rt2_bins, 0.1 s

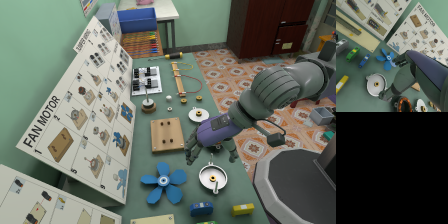R 690 224 105, 0 0 -100, 100 -10 0, 93, tips 15 -7 122, 21 101 120, 4 102 123, -12 102 119, -28 99 99. Base. Camera 796 528 538, -2 -76 -65, -99 9 -7

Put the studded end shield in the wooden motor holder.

0 125 128 119 128 127 128 0 128 128 128 128 128 128 128 128 128 128 128 128 128 128 128 128 128 128
